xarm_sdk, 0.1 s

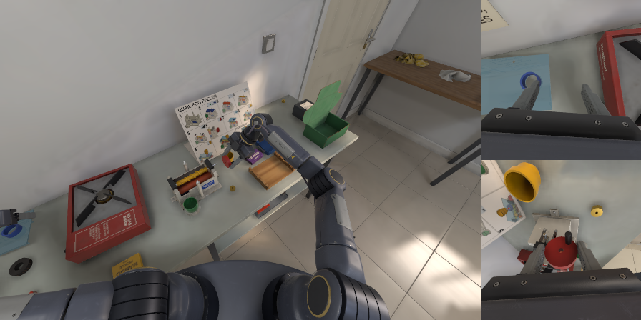R 566 54 941, -16 58 -80, -78 -57 -26, 55. L 303 777 935, 45 23 -86, 33 -94 -8, 72. Base. Camera 50 3 1558, 64 0 -77, 0 -100 0
right.set_servo_cartesian([565.6, 53.7, 941.0, -161.8, 32.7, -43.6])
right.set_gripper_position(423)
left.set_servo_cartesian([303.3, 777.3, 934.6, -174.8, -30.3, 17.0])
left.set_gripper_position(558)
base.move(0.0, 0.0, 0.0)

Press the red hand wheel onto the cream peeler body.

right.set_servo_cartesian([565.7, 53.6, 940.8, -161.8, 32.8, -43.6])
right.set_gripper_position(346)
left.set_servo_cartesian([291.3, 821.3, 930.8, -178.2, -33.7, 25.3])
base.move(-0.1, 0.0, 0.0)
